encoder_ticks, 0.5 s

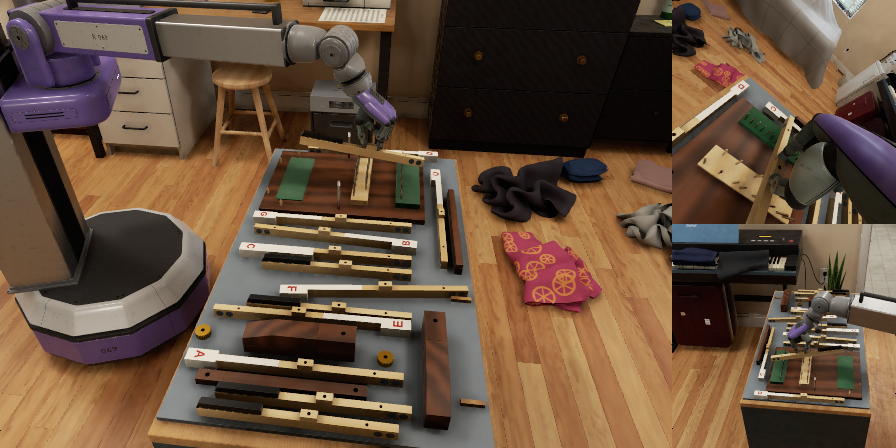R joints 33 93 287 7 -66 -15, 769 -434 129, -16 5 -99, 93 -33 -16, 2, tips 15 31 121, 17 64 123, 7 33 70, -8 29 64, -17 31 57. Torso joints 479. Base. Camera 476 -1387 663, 17 77 -61, 98 -21 0
2427,3108,287,2123,1294,1874,2,15,31,121,17,64,123,7,33,70,-8,29,64,-17,31,57,479,0,0,2048

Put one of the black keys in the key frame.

2428,3101,286,2131,1302,1867,0,18,51,114,19,43,117,7,32,70,-8,29,63,-17,31,58,479,0,0,2048
